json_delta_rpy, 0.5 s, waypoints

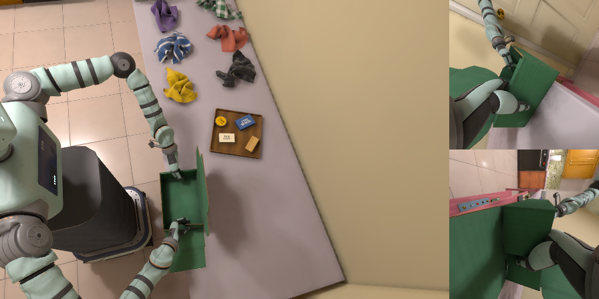R 458 -242 31, 73 9 -68, -2 99 11, 0, tips 12 35 104, 17 45 105, 3 44 105. L 471 -5 32, 34 -13 -93, 8 99 -11, 4, tips 12 -46 103, 18 -62 105, 4 -63 105. Base. Camera 446 -418 1180, 19 37 -91, 96 -25 10

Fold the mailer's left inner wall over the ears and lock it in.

{"right": {"position": {"x": 0.6, "y": 0.7, "z": -4.4}, "rotation": {"roll": 0.8, "pitch": 2.6, "yaw": 0.2}, "thumb": {"thumb_x": -0.2, "thumb_y": 30.0, "thumb_z": -17.0}, "index": {"index_x": -1.0, "index_y": -21.0, "index_z": -11.3}, "middle": {"middle_x": 1.0, "middle_y": -18.9, "middle_z": -14.1}}, "left": {"position": {"x": 3.9, "y": 8.4, "z": -8.3}, "rotation": {"roll": -0.5, "pitch": -7.8, "yaw": 0.7}, "grip": 0.00, "thumb": {"thumb_x": 5.2, "thumb_y": -25.0, "thumb_z": -15.0}, "index": {"index_x": -0.7, "index_y": 20.2, "index_z": -7.1}, "middle": {"middle_x": 0.0, "middle_y": 10.1, "middle_z": -4.1}}, "base": {"forward": 0.0, "left": 0.1, "turn_left": 0.0}}
